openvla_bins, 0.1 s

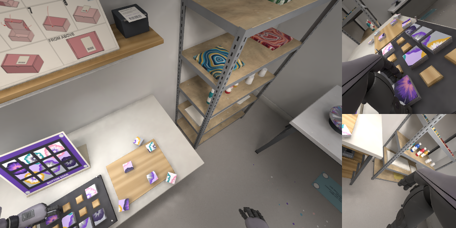R 323 483 611, 16 55 82, 3 -83 56, 96, tips 15 -12 123, 26 105 124, 5 106 125, -16 106 122, -40 102 103. L -628 531 746, 1 53 85, -84 46 -29, 60, tips 15 -9 124, 24 -84 126, 5 -84 126, -12 -42 58, -28 -39 52. Base. Camera 956, 0 -53 -85

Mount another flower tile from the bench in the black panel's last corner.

128 128 128 128 128 128 255 128 128 128 128 128 128 128 128 128 128 128 128 128 128 128 130 121 121 128 128 128 170 128 129 128 128 127 128 128 127 128 128 128 129 127 129 129 128 128 128
